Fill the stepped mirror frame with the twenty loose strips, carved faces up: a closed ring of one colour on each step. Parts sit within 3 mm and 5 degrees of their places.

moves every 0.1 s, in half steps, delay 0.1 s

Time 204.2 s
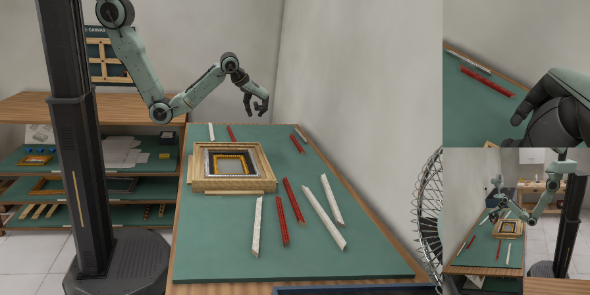C524 R544603577501598519600498504010t520535648i521577651m508552590r487548580e446601563

R598446578507500500500
R598448578508500498500
R600448579508498498500
R598448578505498499500
R595448576505500499500
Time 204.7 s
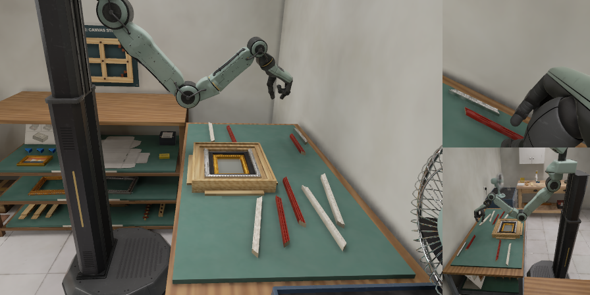C524 R571588600499597526600499506010t520535648i521577651m508552590r487548580e471583572

R589452573507500497500
R581456563507500497500
R575460557505500499500
R564466548505500499500
R553472539
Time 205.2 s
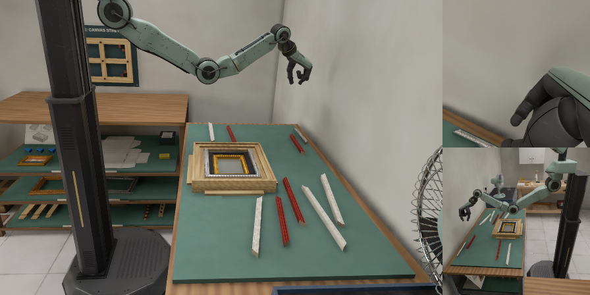C524 R594575619498595530600500507010t520535648i521577651m508552590r487548580e489559582

R548478533504502498500
R548478533504500498500
R544480529504500498500
R537482524
R531486519
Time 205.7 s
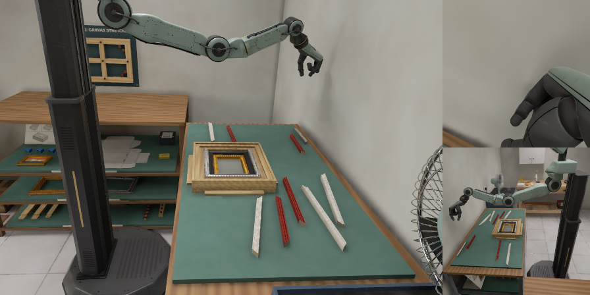C524 R607568631498594533600500508010t520535648i521577651m508552590r487548580e498537587

R520490510
R509498501501500498500
hold
hold
hold
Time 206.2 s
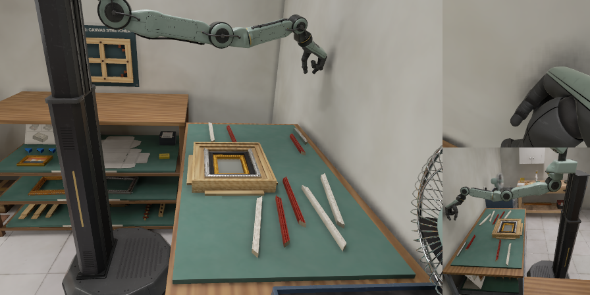C524 R612566634498594534600499508010t520535648i521577651m508552590r487548580e500526588

hold
hold
R500504500
R500512500e497516501
R500522500e497526501
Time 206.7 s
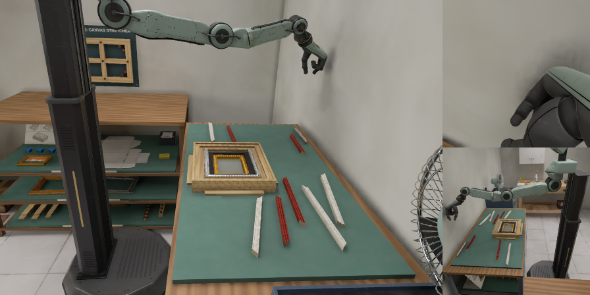C524 R612567633499594534600499508010t520535648i521577651m508552590r487548580e500527588

R500530500e497532501
R500534500e500538500
R500544500e500546500
R500550500e500548500
R500556500e498550499
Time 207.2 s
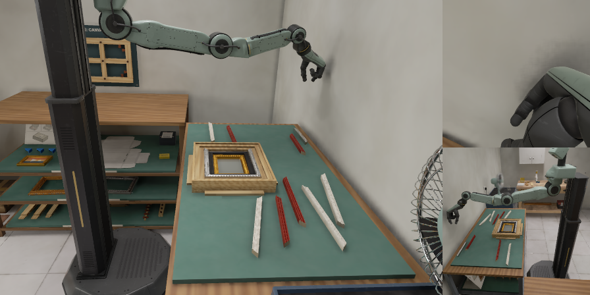C524 R612577633499594534600499508010t520535648i521577651m508552590r487548580e500536588

R500554500e498550499
R500546500e500546500
R500542500e500546500
R500542500e500546500
R500544500e500546500
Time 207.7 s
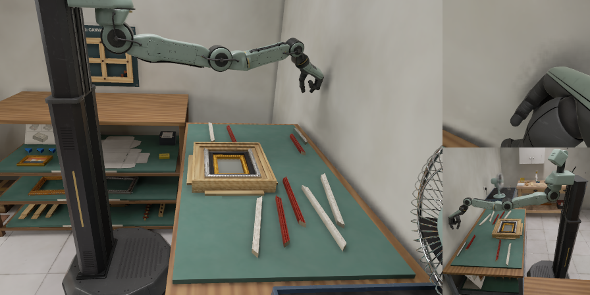C524 R612591633499594534600499508010t520535648i521577651m508552590r487548580e500550588

R500544500e500544500
R500544500e500546500
R500544500e500546500
R500544500e500546500
R500544500e500546500
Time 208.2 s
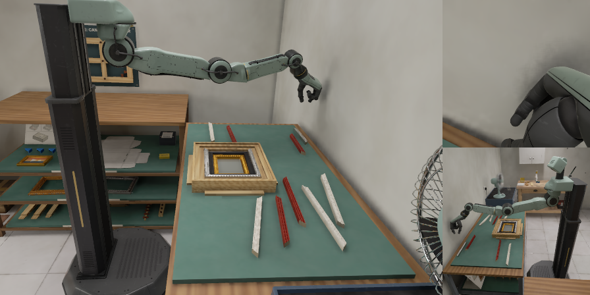C524 R612603634499594534600499508010t520535648i521577651m508552590r487548580e500562588

R500544500e500546500
R500542500e500544500
R500544500e500546500
R500544500e500546500
R500544500e500546500
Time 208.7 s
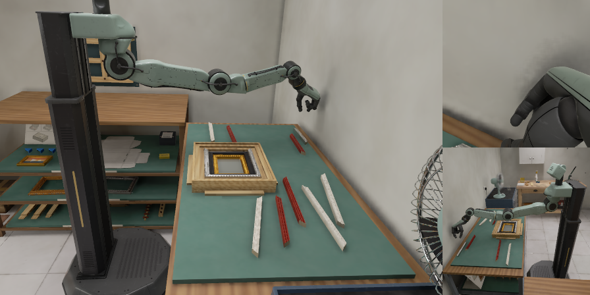C524 R612616634498594534600499508010t520535648i521577651m508552590r487548580e500574588

R500546500e500546500
R500544500e500546500
R500544500e500546500
R500544500e500546500
R500542500e500544500
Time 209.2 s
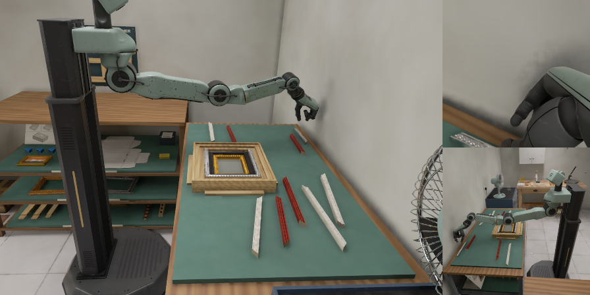C524 R612628634499594534600499508010t520535648i521577651m508552590r487548580e500587588

R500536500e500542500
R500526500e500534500
R500518500
R500508500
hold
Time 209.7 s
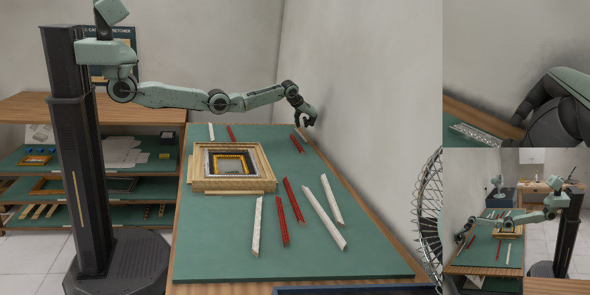C524 R612636634498594534600499508010t520535648i521577651m508552590r487548580e500597588

hold
hold
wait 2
R501514498
R501528498
R501536498
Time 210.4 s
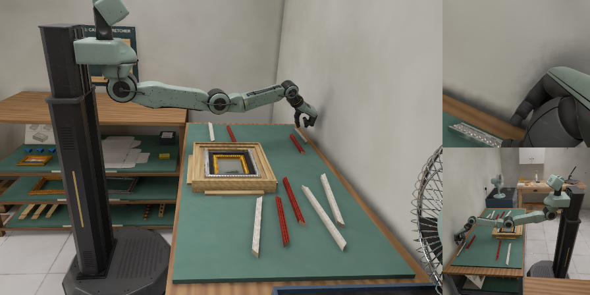C524 R612637633498594534600499508010t520535648i521577651m508552590r487548580e500596588

R501536498
R501534498501502498500
R501530498
R500524500500500500500
R500516500
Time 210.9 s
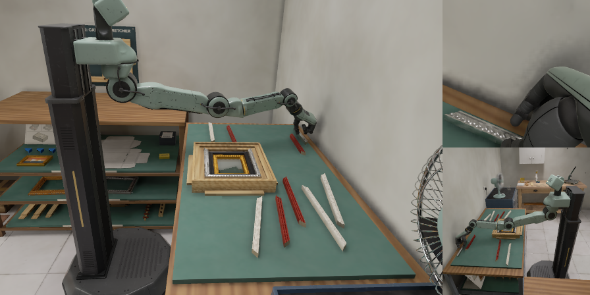C524 R612646633499594535600498507010t520535648i521577651m508552590r487548580e499601588

R500508500
hold
hold
hold
Rt500502500i500495499
Rt499504500i500494499
